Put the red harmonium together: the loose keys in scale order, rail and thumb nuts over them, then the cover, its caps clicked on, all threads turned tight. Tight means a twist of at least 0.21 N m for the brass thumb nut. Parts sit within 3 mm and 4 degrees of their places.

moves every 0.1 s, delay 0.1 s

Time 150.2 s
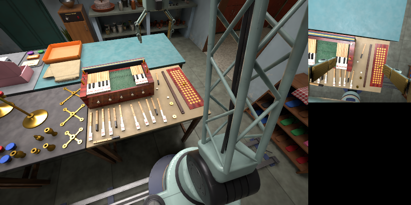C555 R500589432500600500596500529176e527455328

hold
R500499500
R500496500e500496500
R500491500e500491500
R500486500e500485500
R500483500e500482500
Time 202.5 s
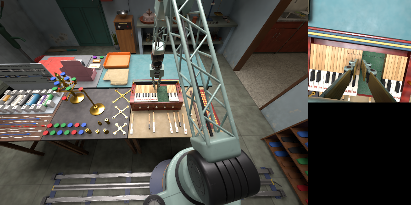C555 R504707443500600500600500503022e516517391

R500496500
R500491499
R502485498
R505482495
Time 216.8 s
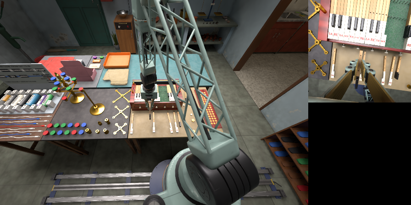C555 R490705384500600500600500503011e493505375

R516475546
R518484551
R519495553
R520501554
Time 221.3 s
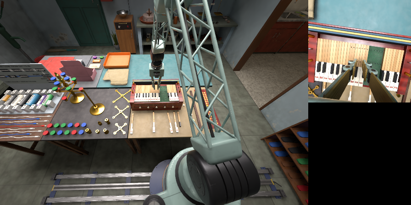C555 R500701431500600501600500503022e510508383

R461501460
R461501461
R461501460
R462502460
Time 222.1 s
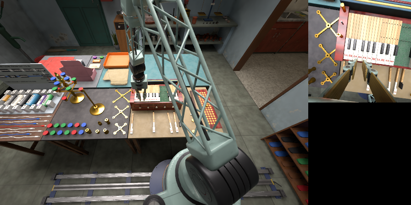C555 R470702400501600501600499503022e484504370

R463516463
R466525466
R471533469
R477542476
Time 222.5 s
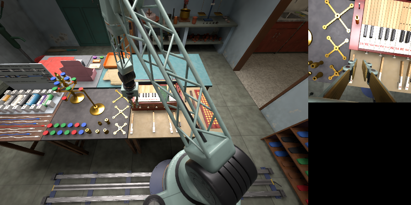C555 R454708385501600501600499503022e468508364

R483548482
R490549490
R495544495
R499532499
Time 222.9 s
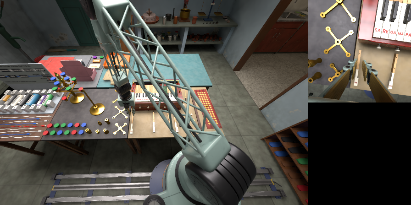C555 R447726376501600500600499503022e455524366

R500521500
R500510501
R500504500
hold
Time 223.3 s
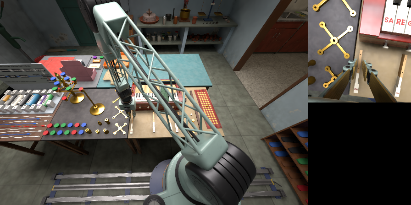C555 R446737376500600500600500503022e452534369

hold
R500506501
R500512501
R500514500
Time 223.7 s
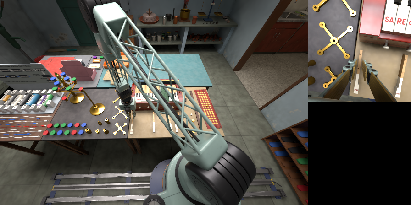C555 R446737376500600500600500503022e452535369

R500511500
R501506499500501500500
hold
hold
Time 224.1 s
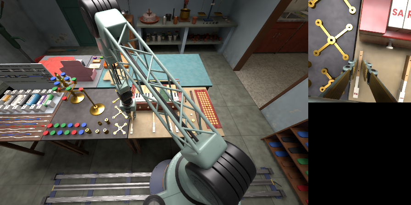C555 R446742376500600500600500502022e451539371

R500499500500500500478
hold
hold
hold
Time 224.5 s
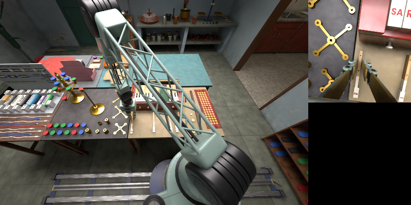C555 R446742376500600500600500502014e451539371

hold
hold
R500499500
R500491500
R500480500
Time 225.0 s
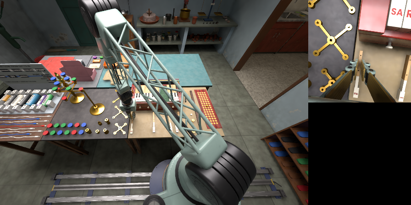C555 R447741376500600500600500502011e451538370

R500465500
R500456500
R502448502
R504446505
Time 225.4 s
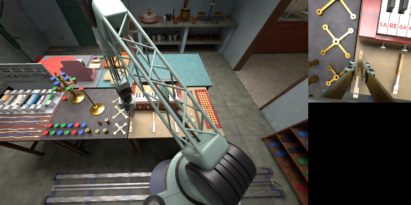C555 R447726376500600501600500502011e456522365

R511448511
R519454518
R527464528
R534475535
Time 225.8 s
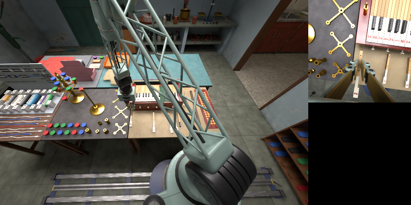C555 R451708380500600501600500502011e465507361

R538486539
R540493540
R541497540
R541498540
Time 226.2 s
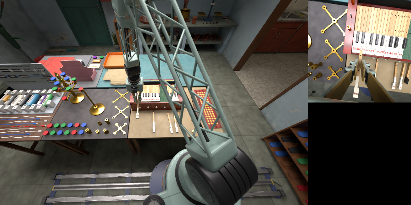C555 R465700395499600499600501502011e482502367

R541498540
R541497540
R541497540
R541498540
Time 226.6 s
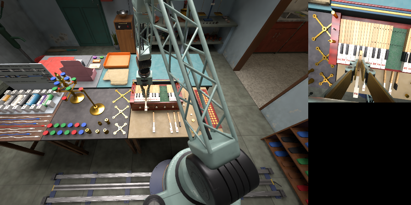C555 R482699412499600499600501502011e498503376

R541498540
R541498541
R540497540501499499500
R538498537
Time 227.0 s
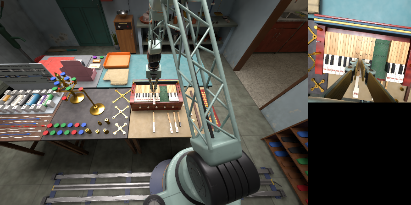C555 R501697430499600498600501502011e516506384

R532502531
R524507524
R513512514
R505515506
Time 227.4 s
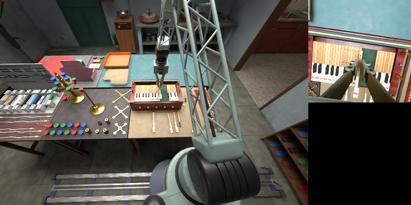C555 R512698441499600498600501503011e523510387

R501510501502500499500
hold
R500500499
hold
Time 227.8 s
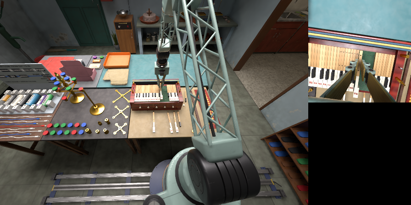C555 R514702443500600500600500503011e523513389

hold
hold
R499501500
R499503500
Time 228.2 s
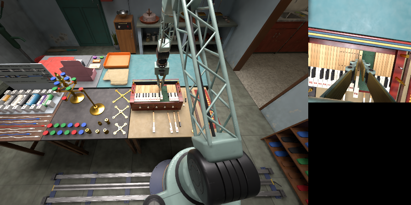C555 R514702443500600500600500503011e523513389

R500505500
R500505500
R500506500
R500505499
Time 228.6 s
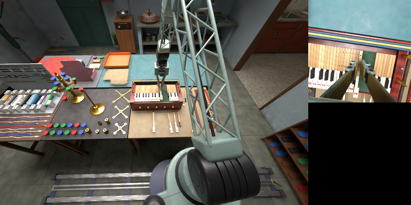C555 R514704443500600500600500503011e523515390

R500505499
R500504500
R499504500
R499504500
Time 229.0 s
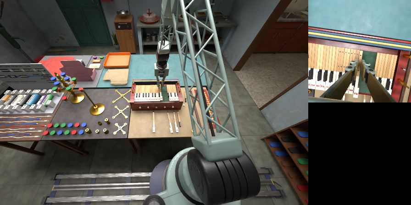C555 R514706443500600500600500503011e523516391

R500503500
hold
hold
R500500500
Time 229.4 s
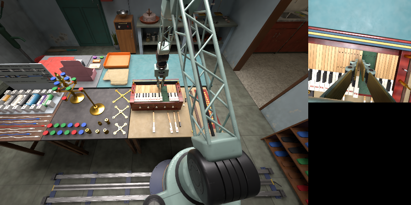C555 R514707443500600500600500503011e522517392

hold
R500500500500501500511
hold
R500500500500500500500
hold
